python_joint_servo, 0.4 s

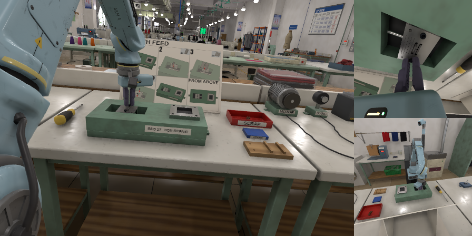R joints -1 38 -3 91 -13 59 -53, 615 -16 78, 1 0 -100, -55 83 0, 7. Torso joints 435. Base. Camera -56 -173 298, 93 -1 -36, 3 -100 8
arm.servo_j([-0.010, 0.658, -0.060, 1.596, -0.224, 1.034, -0.931])
arm.gripper.move(0.007)
torso.move(0.435)
base.move(0.000, 0.000, 0.000)

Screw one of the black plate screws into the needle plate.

arm.servo_j([-0.194, 0.691, -0.343, 1.578, -0.013, 1.069, -0.161])
arm.gripper.move(0.000)
